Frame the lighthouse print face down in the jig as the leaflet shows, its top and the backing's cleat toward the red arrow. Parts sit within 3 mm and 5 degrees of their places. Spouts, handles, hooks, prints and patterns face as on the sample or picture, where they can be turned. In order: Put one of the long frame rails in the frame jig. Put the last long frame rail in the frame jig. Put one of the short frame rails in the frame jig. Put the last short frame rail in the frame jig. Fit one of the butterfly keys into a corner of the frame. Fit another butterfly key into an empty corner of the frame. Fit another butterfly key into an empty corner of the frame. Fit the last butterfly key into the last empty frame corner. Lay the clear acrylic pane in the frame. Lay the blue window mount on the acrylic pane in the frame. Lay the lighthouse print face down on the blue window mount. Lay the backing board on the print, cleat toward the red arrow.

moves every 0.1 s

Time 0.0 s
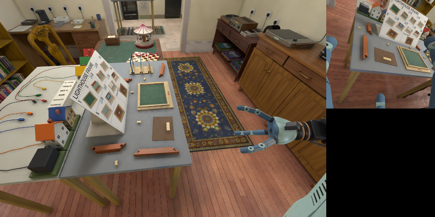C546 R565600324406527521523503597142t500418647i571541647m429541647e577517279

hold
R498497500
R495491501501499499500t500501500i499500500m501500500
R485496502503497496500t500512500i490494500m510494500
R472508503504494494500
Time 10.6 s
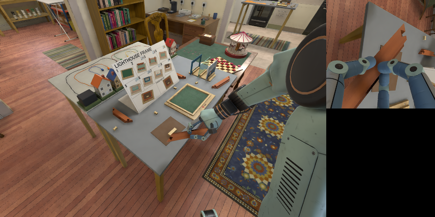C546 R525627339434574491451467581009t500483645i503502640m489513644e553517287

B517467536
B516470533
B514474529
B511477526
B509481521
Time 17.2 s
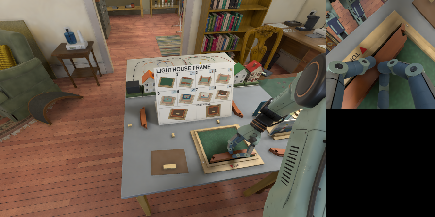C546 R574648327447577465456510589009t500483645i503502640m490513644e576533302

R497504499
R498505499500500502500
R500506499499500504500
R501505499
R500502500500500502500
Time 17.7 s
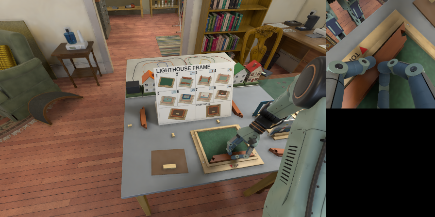C546 R574650326444575464456510589009t500482645i503502640m491513643e577536303

hold
hold
R500500500
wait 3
Ri501500500m505491497
R500501500t500506497i504502502m502492498
Rt500499499i512507505m494497501
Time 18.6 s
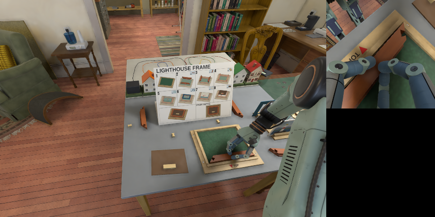C546 R574650326443574465456509589009t500482645i504502640m491513643e577536303

Rt500492501i518511506m488500503
Rt500491501i517510505m486501503
R501501499t500490502m488502503
Rt500493502m487502504
Rt500498501m485502505
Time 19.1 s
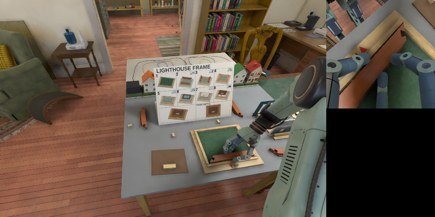C546 R574650326443574465456509589034t500471647i523513646m485513644e578536303

Rt500501500m484502505
Rm482502504
R501501500m481502504
R500494500500500499500m479502505
R501485500500499498500t500499500i502501501m477504505
R503479500500495496500i502501500m480504503
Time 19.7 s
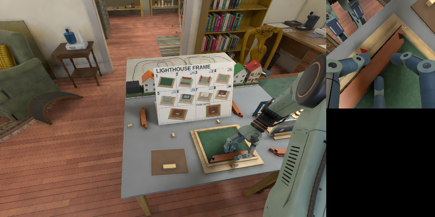C546 R574646326445576464455509589046t500472647i524514647m466515649e576533302

R506478500501490493500m495502500
R513483499502487490500t500499500m509499498
R521490497503486489500m513499498
R528496495503485489500
R529499495502485489500
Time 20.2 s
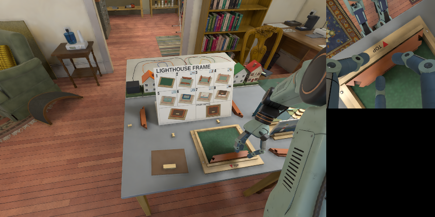C546 R585640324470585457436515576043t500471647i525515646m473515647e571527297

R529501496502485488500
R529501496503484488500m501499500
R530502496503484488500
R531502497503485488500
R532503498503485488500
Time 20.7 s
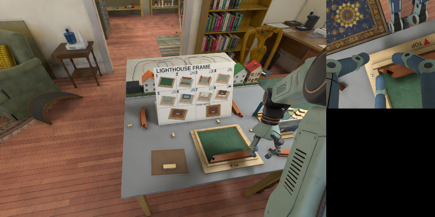C546 R602641323501591458422527556042t500471647i525515646m474515647e569525295

R533503500503484488500
R533502501502485488500
R535502502502485488500
R536503503503485488500
R537503504503484488500
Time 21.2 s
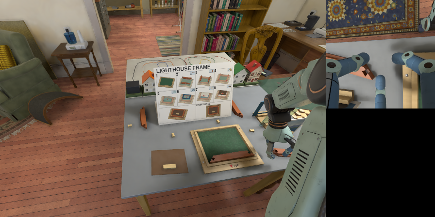C546 R622642324531589467416542535042t500471647i525515646m474514647e569524293

R537503505503484488500
R539503507503485487500
R541503508504485487500
R542503508503485488500
R541504508503485489500
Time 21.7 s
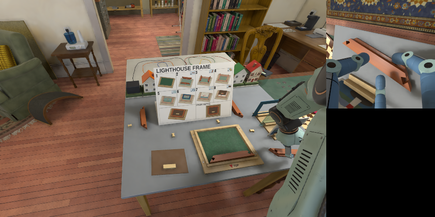C546 R645644328557581485420558514042t500471647i525515646m474514647e574526294

R539503507503487490500
R531502506503490492500
R523502505502493494500
R513501503501496496500
R505501501
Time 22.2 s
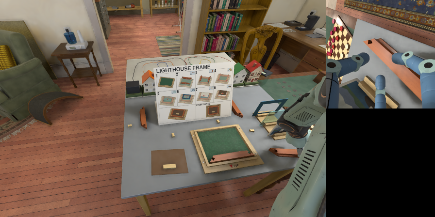C546 R657645331566575496425566505042t500471647i525515646m474514647e579529295

hold
hold
R499503499
R498506500500500499500
R498512500
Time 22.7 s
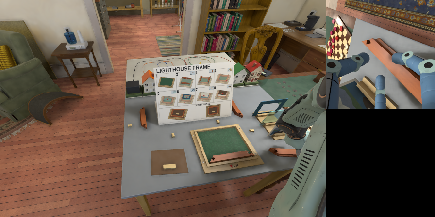C546 R657646331567574496426567505042t500471647i525515646m474514647e580529296

R498517500
R499517500
R499514500t500501499m501500499
R500510500t500504499i496498499m506497498
R500506500t500502500i498499500m502499500
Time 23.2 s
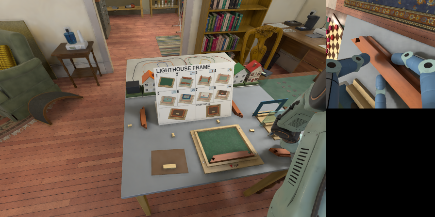C546 R657654331567574496426567505038t500473646i524514646m477513646e582534299

R500502500t500503499i496497499m505497499
Rt500507498i491495497m509495497
Rt500499501i501500501m499501501
Rt500503501i502502501m498502501
Rt500509502
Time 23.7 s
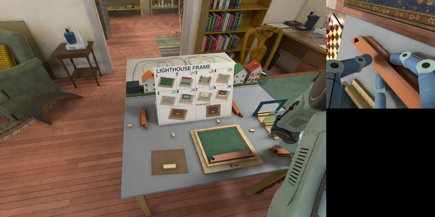C546 R657654331567574496426567505035t500476647i523513646m478513647e582534300

Rt500511500
Rt500501499i497499499m504498499
Rt500502497i489494497m511494497
Rt500506496i484491494m516491494
Rt500510495i482490492m518490492
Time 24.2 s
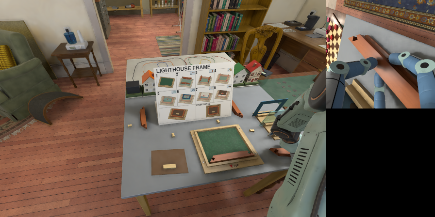C546 R657654331567574496426567505022t500487644i522510647m481507645e582534299

Rt500507497i482491492
Rm515497494
hold
hold
hold
R500491500500499500500
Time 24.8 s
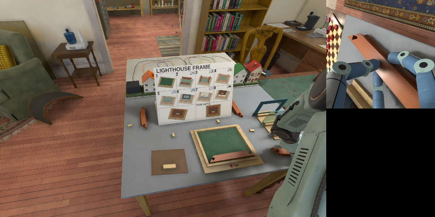C546 R656654331567574496426567505019t500490642i523509647m482505645e582534299

R499480500
R493469500499498500500
R485465501497498500500
R469474503497497499500
R453487506497496499500
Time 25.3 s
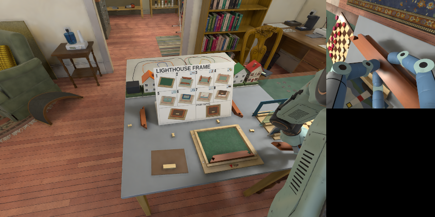C546 R647640332568573497427568499019t500490642i523509647m482504645e573525293

R447497508497497500500
R446502509497497500500
R445504511497496500500
R446504513497496500500
R447503515497497500500
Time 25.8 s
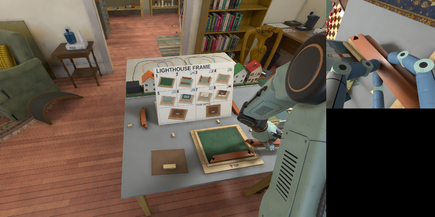C546 R617640338569572498428568490019t500490642i523509647m482504645e559522294

R447503516497497500500
R448503517497497501500
R448503518497496501500
R448503518497496500500
R449503518497497500500
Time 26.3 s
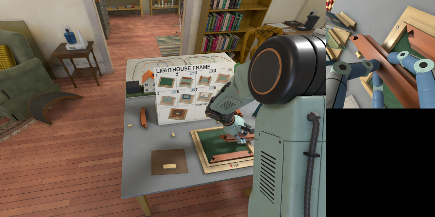C546 R589641347570572498429568481019t500490642i523509647m482504645e546524298

R452503518497497500500
R457505516497497500500
R468509511498497500500
R480512507
R491508503499499501500
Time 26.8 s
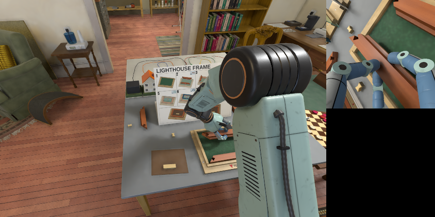C546 R572645353570571498430568476019t500490642i523509647m482504645e537530303

hold
R500500500
hold
R500500502
R498502508501500500500
R495504514
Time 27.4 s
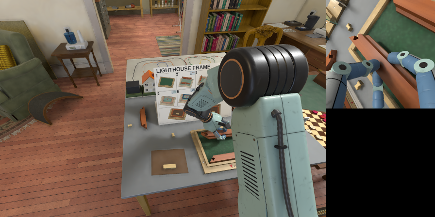C546 R571646354569572498430567476019t500490642i523509647m482504645e537531304

R493506517502500501500
R494506516
R498507511
R501508505501500500500
R502506502
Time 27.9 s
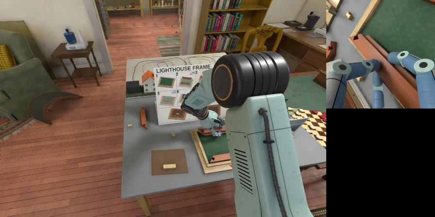C546 R569650361569573500429567477019t500490642i523509647m482504645e536535308

R502504501
R500505501500500497500
R498506500501500495500
R498504500
hold
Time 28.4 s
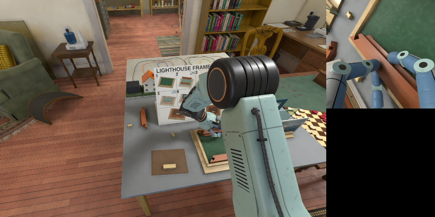C546 R569652361572569501432570478019t500490642i523508647m483502644e534538310

hold
R500500500
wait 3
Rt500501499i483494492m511497495
R500501500t500495502i489498496m505501499
R500502500t500486504i498503499m495507502
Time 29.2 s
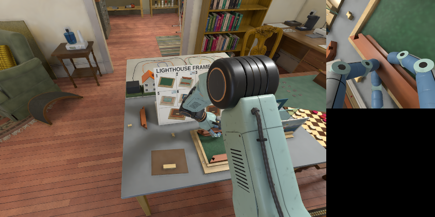C546 R569652361572569501432570478020t500488643i523508647m482501644e534538310

Rt500482504i503505500m491510503
Ri503506500m489512503
Ri503505500m488514504
Ri501503500m487515504
Ri500501500m487517505
R500502501499500500500m486518505
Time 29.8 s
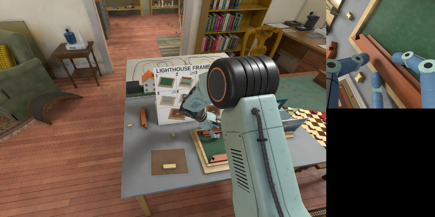C546 R569652361572569501432570478037t500471647i525515647m479503643e534538310

Rm485520505
R499501501m485521505
R499496501501500500500m484523505
R499491500503501501500m485524505
R500485500507502503500m487523504
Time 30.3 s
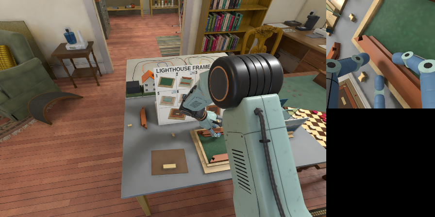C546 R569649361572570502432571480044t500471647i525515647m472516646e535536308

R500483500512504504500m491518502
R501482499515506505500m500503501
R501483499516507506500m508488499
R501484499516507507500m510484498
R500484499516508507500
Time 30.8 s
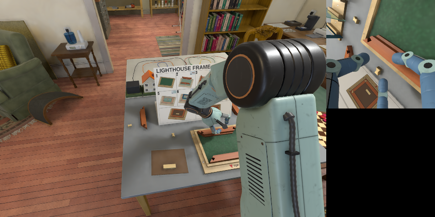C546 R569641361566574512425566503049t500471647i525515647m468524649e538526299

R501484499516508508500m505494499
R501484499515508508500
R502484498515508508500
R503484497515508508500
R504485496514509509500
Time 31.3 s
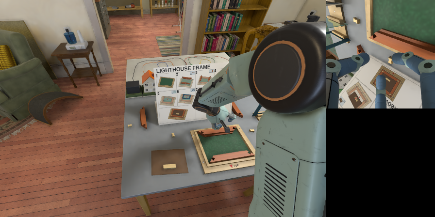C546 R570632361557578526419548535042t500471647i525515647m475515647e541517287

R506487495514510509500
R508489493513510509500
R510491492512510509500
R512494491511511509500
R513497490511512510500
